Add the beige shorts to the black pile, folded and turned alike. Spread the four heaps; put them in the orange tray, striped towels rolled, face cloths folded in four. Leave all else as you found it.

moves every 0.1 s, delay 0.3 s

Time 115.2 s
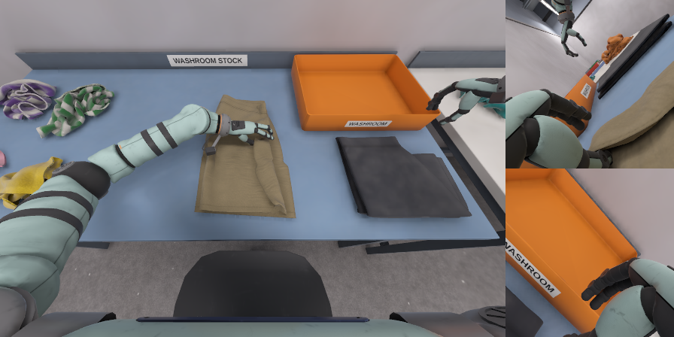C561 R619580333500600500500500600040t513513605i518566606m503565605e631529237 L504614336550587505414550491041t513471605i518416606m503419605e407584286 E500549

Lt500496500i500504500m500505500
Lt500495500m500505500
Lt500495500i500503500m500505500
Lt500494500i500503500m500505500
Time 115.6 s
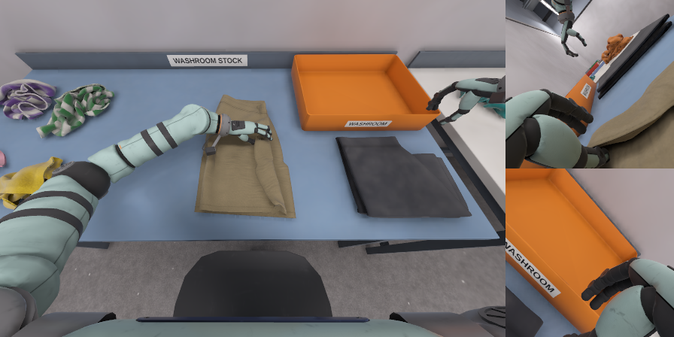C561 R619580333500600500500500600040t513513605i518566606m503565605e631529237 L504614336550587505414550491032t513467605i518420606m503424605e407584286 E500549

Lt500495499i500503500m500505500
Li500503500m500505500
Li500503500m500505500
Li500503500m500505500
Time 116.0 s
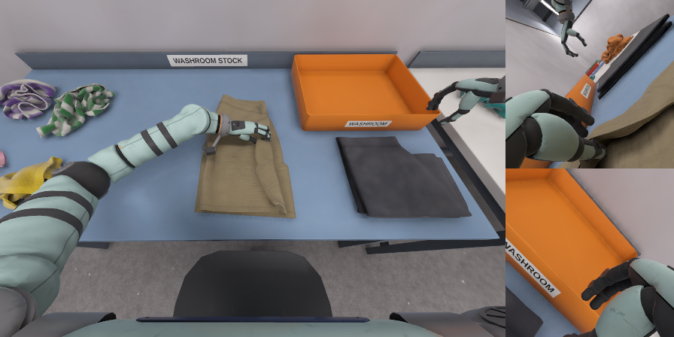C561 R619580333500600500500500600040t513513605i518566606m503565605e631529237 L504614336550587505414550491022t513462605i518424606m503430605e407584286 E500549

Li500503500m500505500
Li500503500m500505500
Li500504500m500505500
Lm500505500
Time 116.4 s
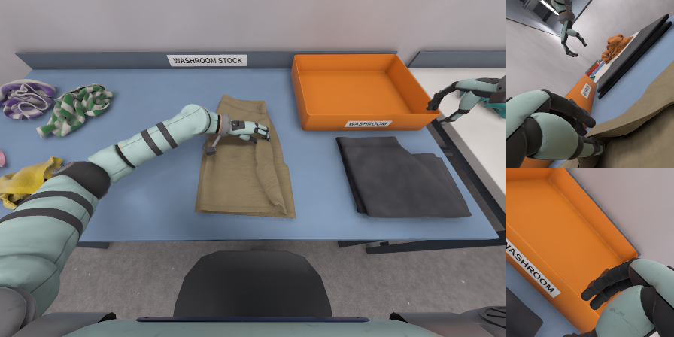C561 R619580333500600500500500600040t513513605i518566606m503565605e631529237 L504614336550587505414550491015t513459604i517427606m503435605e407584286 E500549

Li500504500m500505500
Li500505500m500506500
Lm500506500
Li500505500m500506500
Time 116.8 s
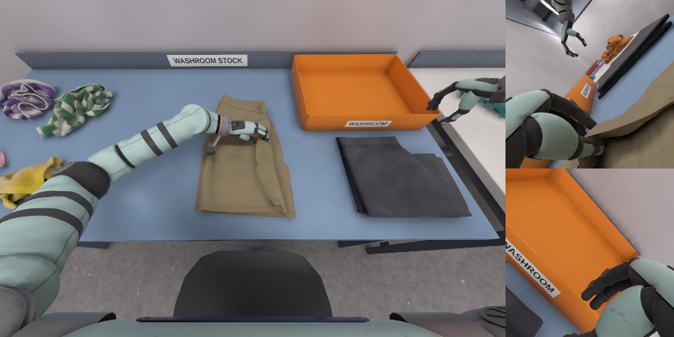C561 R619580333500600500500500600040t513513605i518566606m503565605e631529237 L504614336550587505414550491010t513459604i517431606m503442605e407584286 E500549

Li500506500m500506500
Li500506500m500506500
Li500507500m500506500
Li500507500m500507499
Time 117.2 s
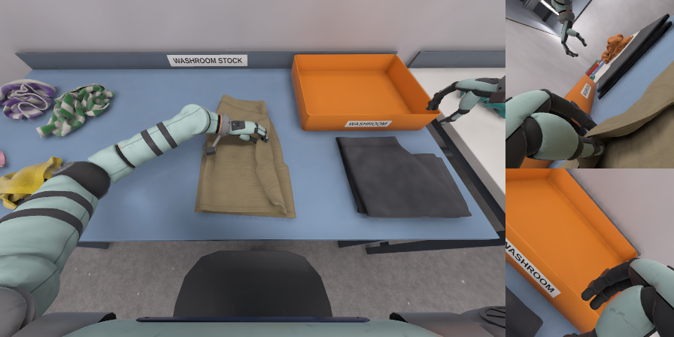C561 R619580333500600500500500600040t513513605i518566606m503565605e631529237 L504614336550587505414550491004t513459604i517437606m503448606e407584286 E500549

Li500507500m500508499
Li500507499m500508498
Li500507499m500508498
Li500507499m501506498
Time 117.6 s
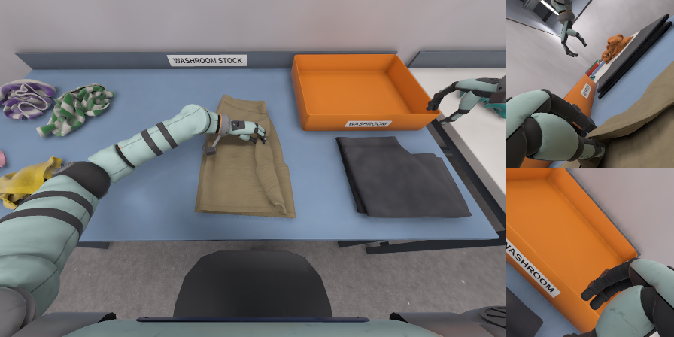C561 R619580333500600500500500600040t513513605i518566606m503565605e631529237 L504614336550587505414550491000t513462605i517445606m503453607e407584286 E500549

Lm501503498
Li500506500
Li500507500
Li500508499
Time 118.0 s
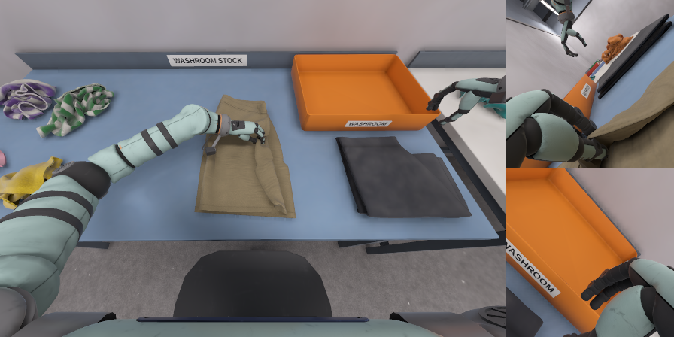C561 R619580333500600500500500600040t513513605i518566606m503565605e631529237 L504614336550587505414550491000t513464605i518450606m503456607e407584286 E500549

Li500510498
Lt500492498i499507498
Lt500486496i499510497m500505498
Lt501480493i498512495m500506497
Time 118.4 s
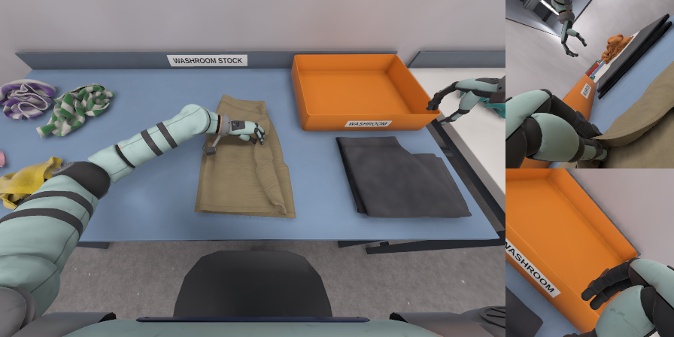C561 R619580333500600500500500600040t513513605i518566606m503565605e631529237 L504614336550587505414550491000t513465606i518453607m503456606e407584286 E500549

Lt501479493i499513495m500507497
hold
hold
hold
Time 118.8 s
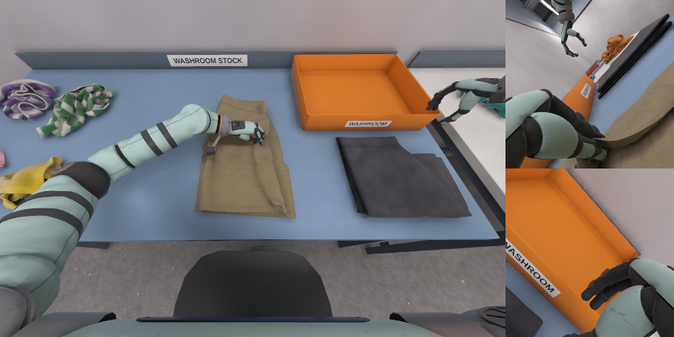C561 R619580333500600500500500600040t513513605i518566606m503565605e631529237 L504614336550587505414550491000t513464606i518454607m503457606e407584286 E500549

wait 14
L502495498500500504500
L504492497499500507500
L504490497499499508500
L504490498499499508500
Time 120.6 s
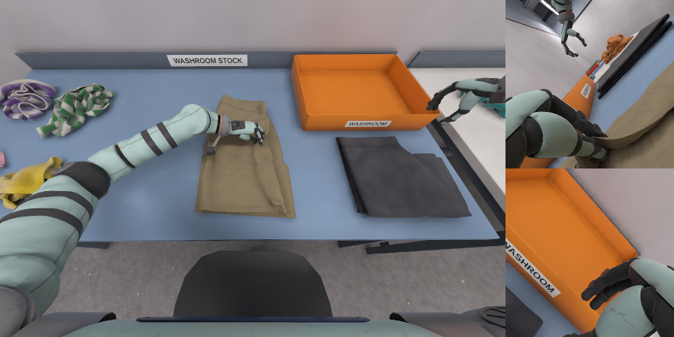C561 R619580333500600500500500600040t513513605i518566606m503565605e631529237 L504614336550587505414550491000t513464605i520454607m502458606e407584286 E500549

L505490498499499508500
L505490497499499509500
L504490497499499509500
L504491498499499508500
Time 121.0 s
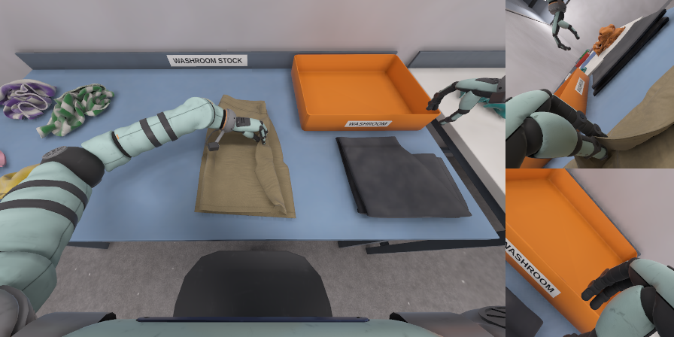C561 R619580333500600500500500600040t513513605i518566606m503565605e631529237 L506611335539592504409540489000t513463605i520454607m502458606e408576290 E500549

L506493498499498509500
L508495498499498511500
L508496499499499511500
L509496499498499511500
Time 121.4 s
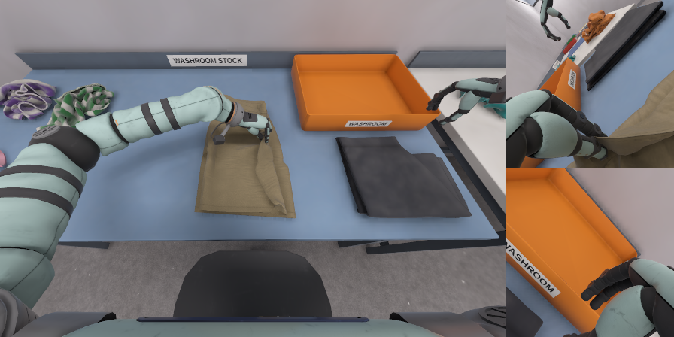C561 R619580333500600500500500600040t513513605i518566606m503565605e631529237 L508607335527596503405527487000t513463605i520454607m502458606e411567295 E500549

L509496498498498511500
L508496498499498511500
L508496498499498511500
L508497498498498511500
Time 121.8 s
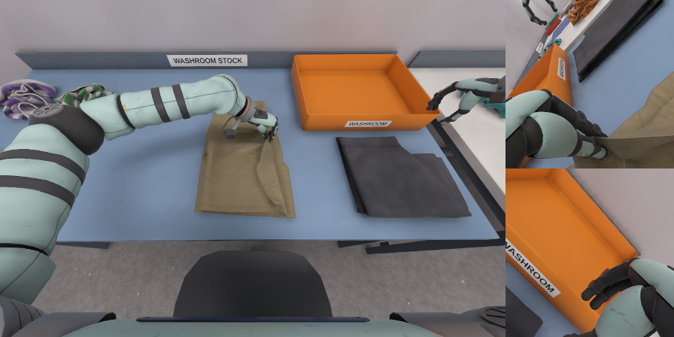C561 R619580333500600500500500600040t513513605i518566606m503565605e631529237 L511606335510599501402510484000t513463605i520454607m502458606e418559300 E500549

L508499499498499511500
L509501499498499510500
L508503498498499509500
L507504498499499509500
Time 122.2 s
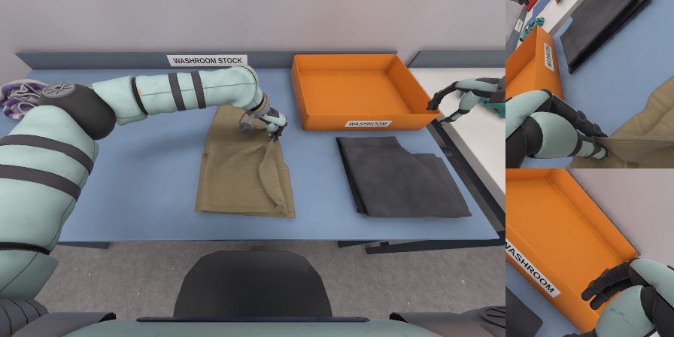C561 R619580333500600500500500600040t513513605i518566606m503565605e631529237 L514606334493600498402493481000t513463605i520454607m502458606e428552303 E500549

L507504499499499509500
L508503498498499509500
L508503498499499509500
L507503499499499509500
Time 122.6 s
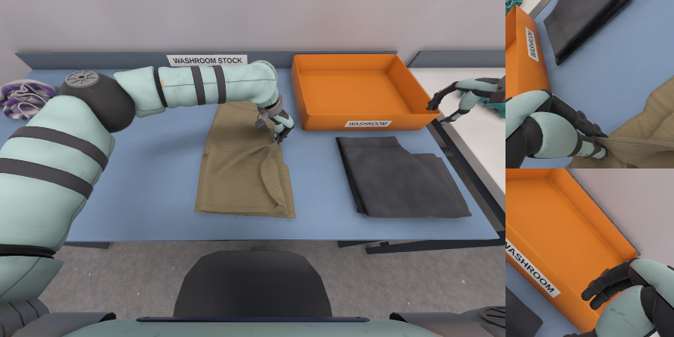C561 R619580333500600500500500600040t513513605i518566606m503565605e631529237 L518608334478597495405478480000t513463605i520454607m502458606e438548304 E500549

L504501499
hold
L499498498500500500500
hold
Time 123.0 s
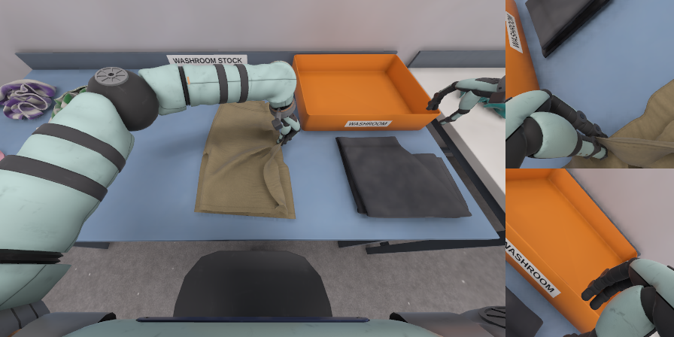C561 R619580333500600500500500600040t513513605i518566606m503565605e630529237 L521610334465593492409464479000t513463605i520454607m502458606e450547304 E500549

hold
hold
hold
L497500499502500495500
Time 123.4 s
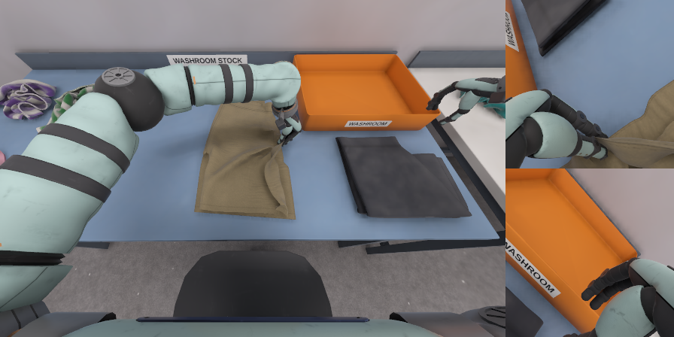C561 R619580333500600500500500600040t513513605i518566606m503565605e631529237 L521610334464593491410463479000t513463605i520454607m502458606e451547303 E500549

L494501499503501489500
L492502499502501487500e475508502
L492502499502501488500e478509501
L493502499503501488500
L494502499503501488500
